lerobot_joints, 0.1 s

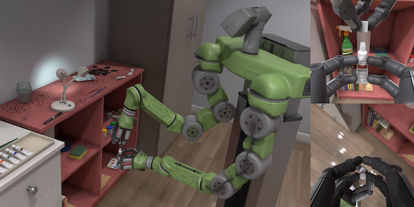R joints 20 -37 74 89 131 140 -158, 434 -308 709, 29 -2 -96, -8 -100 0, 0, tips 18 -6 146, 18 7 146, -18 13 147, -18 -12 147. L joints -65 -3 22 63 79 25 1, 422 -311 623, 72 -68 -11, -68 -73 0, 12, tips 18 14 130, 18 -14 130, -18 -16 130, -18 17 130. Torso joints 463. Camera 832 1010 1534, -36 -84 -41, -93 36 9
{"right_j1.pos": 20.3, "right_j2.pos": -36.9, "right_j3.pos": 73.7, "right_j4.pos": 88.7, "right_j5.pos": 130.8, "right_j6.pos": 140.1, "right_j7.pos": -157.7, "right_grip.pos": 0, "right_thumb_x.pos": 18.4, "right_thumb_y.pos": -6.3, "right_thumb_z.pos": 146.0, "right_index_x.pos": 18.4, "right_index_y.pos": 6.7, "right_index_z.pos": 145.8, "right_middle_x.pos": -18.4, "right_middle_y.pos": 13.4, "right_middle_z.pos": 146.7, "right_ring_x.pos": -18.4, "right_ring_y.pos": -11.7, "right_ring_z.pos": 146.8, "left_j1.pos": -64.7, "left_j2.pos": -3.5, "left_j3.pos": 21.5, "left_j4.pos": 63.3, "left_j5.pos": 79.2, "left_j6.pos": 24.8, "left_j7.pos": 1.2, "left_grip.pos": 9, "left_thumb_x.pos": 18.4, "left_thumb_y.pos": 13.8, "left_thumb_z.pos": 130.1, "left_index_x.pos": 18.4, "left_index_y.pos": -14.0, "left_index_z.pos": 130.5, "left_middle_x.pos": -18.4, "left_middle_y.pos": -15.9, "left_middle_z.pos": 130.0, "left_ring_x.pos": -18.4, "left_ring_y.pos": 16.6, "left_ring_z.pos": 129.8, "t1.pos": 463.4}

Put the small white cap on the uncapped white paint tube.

{"right_j1.pos": 20.5, "right_j2.pos": -35.8, "right_j3.pos": 70.8, "right_j4.pos": 89.7, "right_j5.pos": 133.3, "right_j6.pos": 137.4, "right_j7.pos": -156.3, "right_grip.pos": 0, "right_thumb_x.pos": 18.4, "right_thumb_y.pos": -4.1, "right_thumb_z.pos": 145.0, "right_index_x.pos": 18.4, "right_index_y.pos": 3.2, "right_index_z.pos": 144.2, "right_middle_x.pos": -18.4, "right_middle_y.pos": 7.2, "right_middle_z.pos": 144.7, "right_ring_x.pos": -18.4, "right_ring_y.pos": -5.6, "right_ring_z.pos": 144.8, "left_j1.pos": -64.7, "left_j2.pos": -3.4, "left_j3.pos": 21.5, "left_j4.pos": 63.4, "left_j5.pos": 79.2, "left_j6.pos": 24.8, "left_j7.pos": 1.3, "left_grip.pos": 0, "left_thumb_x.pos": 18.4, "left_thumb_y.pos": 11.5, "left_thumb_z.pos": 128.9, "left_index_x.pos": 18.4, "left_index_y.pos": -8.3, "left_index_z.pos": 127.7, "left_middle_x.pos": -18.4, "left_middle_y.pos": -7.7, "left_middle_z.pos": 125.8, "left_ring_x.pos": -18.4, "left_ring_y.pos": 7.4, "left_ring_z.pos": 125.4, "t1.pos": 463.5}
